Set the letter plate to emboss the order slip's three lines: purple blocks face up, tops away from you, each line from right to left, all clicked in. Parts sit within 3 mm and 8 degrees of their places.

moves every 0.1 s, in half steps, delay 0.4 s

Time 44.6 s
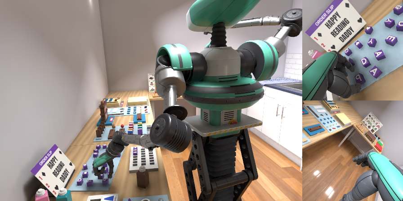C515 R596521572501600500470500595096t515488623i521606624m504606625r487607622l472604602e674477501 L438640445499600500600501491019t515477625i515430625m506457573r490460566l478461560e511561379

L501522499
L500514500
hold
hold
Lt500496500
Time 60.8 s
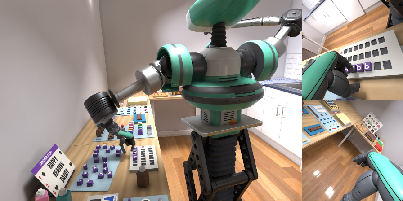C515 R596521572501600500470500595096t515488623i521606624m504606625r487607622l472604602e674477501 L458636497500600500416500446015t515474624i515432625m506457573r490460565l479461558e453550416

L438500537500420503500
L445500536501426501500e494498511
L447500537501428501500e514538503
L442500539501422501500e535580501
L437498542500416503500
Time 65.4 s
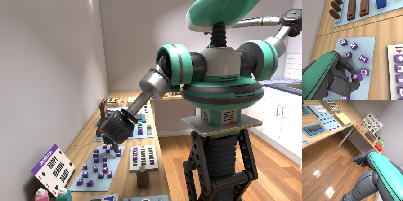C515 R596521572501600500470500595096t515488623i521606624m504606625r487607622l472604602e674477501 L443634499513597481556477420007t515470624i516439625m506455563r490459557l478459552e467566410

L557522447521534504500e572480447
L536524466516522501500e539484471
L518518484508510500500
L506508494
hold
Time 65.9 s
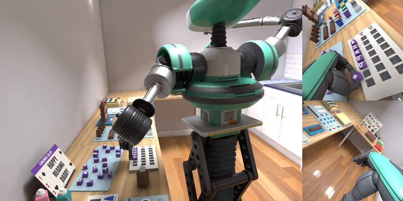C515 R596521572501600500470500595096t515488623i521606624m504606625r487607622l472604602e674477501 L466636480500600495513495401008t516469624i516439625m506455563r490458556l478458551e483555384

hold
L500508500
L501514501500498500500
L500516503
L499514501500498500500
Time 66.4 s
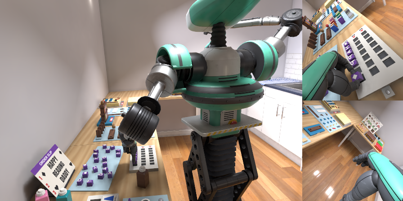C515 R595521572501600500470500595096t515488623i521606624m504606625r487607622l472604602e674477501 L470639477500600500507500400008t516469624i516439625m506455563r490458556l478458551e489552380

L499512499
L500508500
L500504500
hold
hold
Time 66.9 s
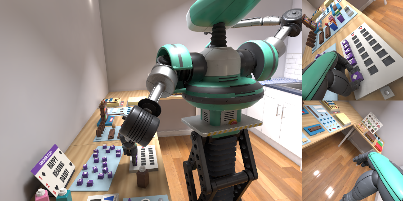C515 R596521572501600500470500595096t515488623i521606624m504606625r487607622l472604602e674477500 L470643477500600500508500400008t516469624i516439625m506455563r490458556l478458551e489555381

L500504500t501487496i501511496r500499500
L500508500t502480493i502518493
L500512500i503519493
L500518500t502479493
L500522500i503519493
L501524499t501480493i503520492
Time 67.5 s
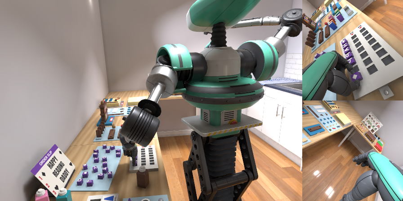C515 R596521572501600500470500595096t515488623i521606624m504606625r487607622l472604602e674477500 L470644477500600500508500400007t516469624i516439625m506455563r490458556l478458551e489555382

hold
L500522497t501482495i503517494r500500499l500500499
L500512497t501486497i502513496
L500500497t501488497i502510497
L500494497t501490498i502509498
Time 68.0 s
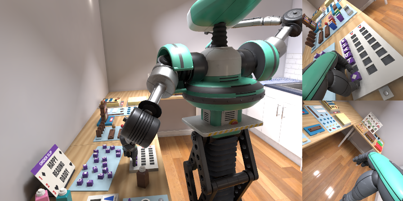C515 R596521571501600500470500595096t515488623i521606624m504606625r487607622l472604602e674477501 L470645477499600501508501400007t515469624i516441624m506455562r490457556l478458551e489556382

L499490499t500492498i501507498
Lt500495499i501506498l501500501
Lt499497499i500505498m500500502r500500501
Lt499498500i500504499m500501503r500501503l501501503
Lt499499499i500503499m500501504r500501504l501501503
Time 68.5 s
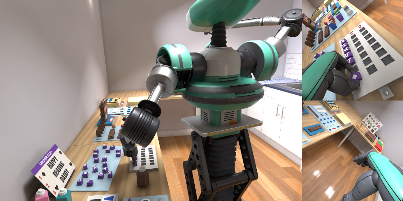C515 R595521572501600500470500595096t515488623i521606624m504606625r487607622l472604602e674477501 L470644477500600500508500400008t516470624i516439625m506455562r490457556l478458550e489555382

L500496500t500499500i500502500m500500502r500500502l500501501
L500494500t500499500i500501500m500499499r500500499l500500499
L500490500t501500500i500499500m500500498
L501480499t500501500m500500498r500500498e517500494
L500472500500498500500t500502500i500497500l500499499e532508493
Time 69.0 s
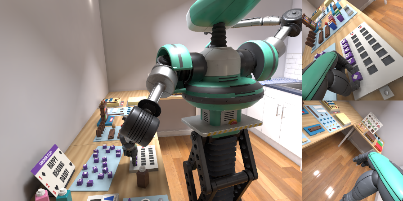C515 R596521572501600500470500595096t515488623i521606624m504606625r487607622l472604602e674477500 L470643477500600500508500400009t515471624i515438625m506456566r490458559l479459553e489555381

L486472503500488500500t500504500i500494500m500501504r500500502l501501503e548524497
L472478509500478500500t500504500m500500505e558542506
L449488515500460500500m500500504r500501506l500501503e567562523
L430496521500444500500m500502504r500501505l501502503
L411500525500430500500m500502504r500500504l501502503
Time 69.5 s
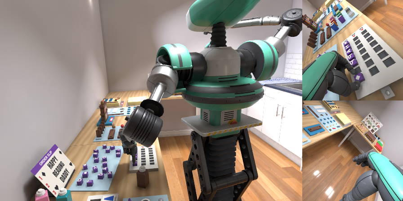C515 R596521572501600500470500595096t515488623i521606624m504606625r487607622l472604602e674477501 L469639477500600500509500400011t515472624i516437625m506456564r490458557l478459552e495557380

L401502529500420500500m500501504r500500502l501501503e540588582
L398502529499416501500r500500502e505572583
L396500529499416501500m500499502e474558584
L394498531499416501500l500499501e466554595
L394500531499418501500m500499502r500501501e472554615
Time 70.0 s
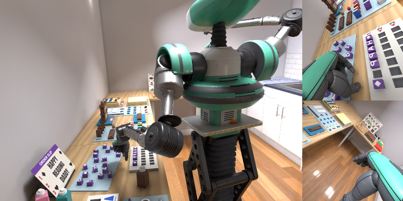C515 R596521572501600500470500595096t515488623i521606624m504606625r487607622l472604602e674477501 L455636481500600501547501412015t515475624i516432625m507458570r490459563l479462557e508572388

L404498527499424504500e474544620
L418500524497434503500l500500501e473528611
L439508519499452501500
L459516513499468501500
L479514504499484501500
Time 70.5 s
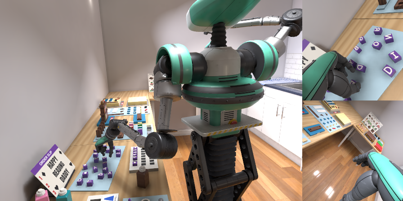C515 R596521572501600500470500595096t515488623i521606624m504606625r487607622l472604602e674477500 L428637489501600501594500467016t515475624i516432625m507457573r490459565l479461559e504588413

hold
L499500499500500503500
hold
hold
L499512501
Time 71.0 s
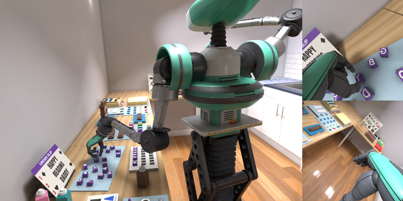C515 R596521572501600500470500595096t515488623i521606624m504606625r487607622l472604602e674477501 L414639493500600500600500506016t515475624i516432625m507456574r490460566l479461560e499592432

L497522500
L497526500
L500522500t500497500i500502500
L500514500t500495500i500505500
L500504500
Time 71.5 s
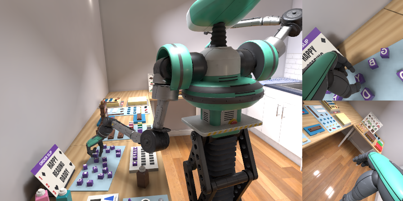C515 R596521572501600500470500595096t515488623i521606624m504606625r487607622l472604602e674477501 L414641493499600500600501506016t515475624i516432625m507456574r490460566l479461560e499592432

Lt500496500i500505500
Lt500499500i500502500
Lt500495498i500506498m500500499r500500499l500500499
Lt500490497i501510497m500500497r500500497l501500497
Lt501488497i502511497
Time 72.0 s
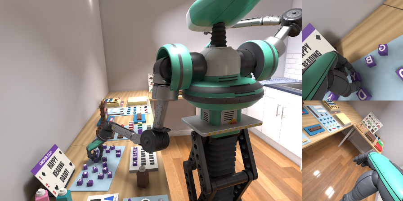C515 R596521572501600500470500595096t515488623i521606624m504606625r487607622l472604602e674477501 L413645493499600500600501506012t515472624i516435626m507456574r490460566l479461560e499592433

L500496500m500500497r500500497
L500480500m500500497r500500497l501499497
L503464500m500500497
L517456497i501511496m500500497r500500497e496496479
L537458494m500500497r500500497l500500498e498494462
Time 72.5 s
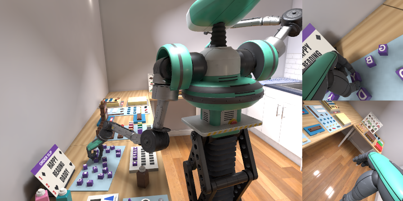C515 R596521572501600500470500595096t515488623i521606624m504606625r487607622l472604602e674477501 L413645493499600500600501506010t515471624i515437625m507456572r490460564l479461557e499592433

L562470488e509492445
L590482485i501511497m500500497r500499497l500500498e525492438
L610492482e530486429
L623498480m500500497l500499499e525478423
L630500479e529474428
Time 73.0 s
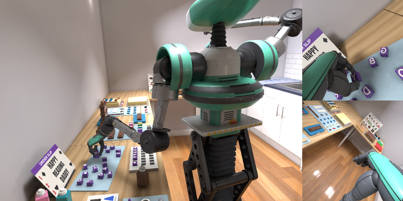C515 R596521572501600500470500595096t515488623i521606624m504606625r487607622l472604602e674477501 L417636492499600500600501506009t515471624i516437625m507456568r490460560l479460554e499591428

L628502477500498497500m500499498r499499499l500499499e526474436
L617508480e521474450
L600516483e525480463
L573522488r500498499l500499499e524488479
L549524492e510492487
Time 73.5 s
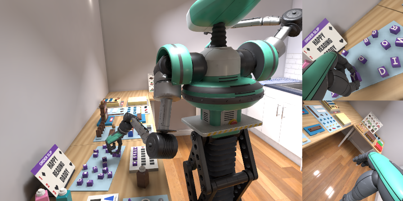C515 R596521572501600500470500595096t515488623i521606624m504606625r487607622l472604602e674477501 L449634487498600501600502506009t515471624i515436625m507456564r491459557l479459552e508585407

L525518497e497496494
hold
hold
hold
L499506501500498500500
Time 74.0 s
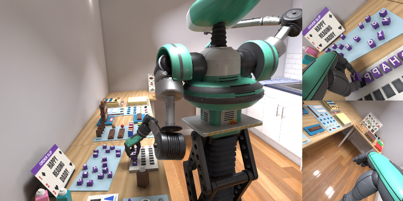C515 R596521572501600500470500595096t515488623i521606624m504606625r487607622l472604602e674477501 L469639483499600501600501507010t515471624i515437625m507455563r490457556l478458551e511582400

L499514501500496500500
L500518500
L500516500
L500512500
L500508500
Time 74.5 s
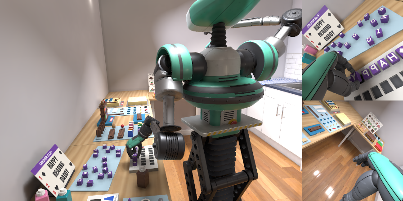C515 R596521572501600500470500595096t515488623i521606624m504606625r487607622l472604602e674477501 L469640483499600501600501507010t515471624i515437625m507455563r490457556l478458550e511582401

hold
hold
hold
L499502499t502482494i503517494m500500501r500500501l500500501
L499506499t502474490i504525490
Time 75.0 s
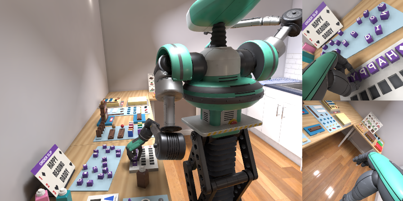C515 R596521572501600500470500595096t515488623i521606624m504606625r487607622l472604602e674477501 L469643484500600501600500508010t515471624i515437625m507455563r490457556l478458550e512583402

L500512500t503473490i505526489
L500516500i505526489m500500499r500500499
L499520499t503473490
L499522499
L499524499
L499522499t502479493i503520493
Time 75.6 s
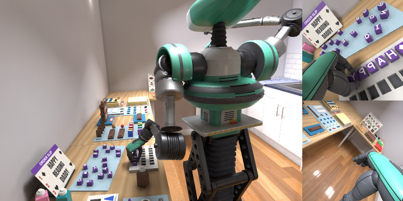C515 R596521572501600500470500595096t515488623i521606624m504606625r487607622l472604602e674477501 L469645484499600501600501508009t515470624i515437625m507455564r490457557l478458551e512583402

L499512499t501493498i501507498
L499500499t500501500i500499500
L499494499i500501500
L499490499t500499500i500501500
L500490500
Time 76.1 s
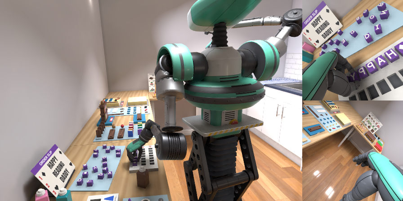C515 R596521572501600500470500595096t515488623i521606624m504606625r487607622l472604602e674477501 L469645484499600501600501509009t515470624i515437625m507455562r490457556l478458551e512583402

hold
Lt500496499
hold
Lt500499499i500499499
L500496500t500503499i500496499
